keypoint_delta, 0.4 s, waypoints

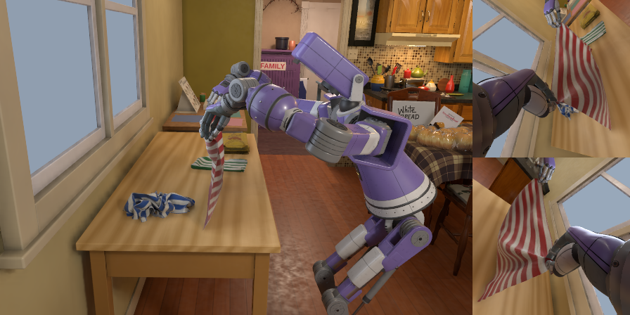R -81 320 1686, -37 93 -1, -42 -17 -89, 0, tips 16 43 121, 21 57 124, 4 58 124, -12 56 122. L -74 320 1225, -37 93 0, 41 16 -90, 0, tips 15 -45 121, 21 -57 125, 4 -52 123, -13 -51 121. Base. Camera 1450, 1 30 95, 100 -2 0

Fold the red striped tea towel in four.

R538526500523507505518507497t500507497i500494498m500498499r500500500 L538526501522506495518507503t502492497i499509497m500500501r500499500 B500500500
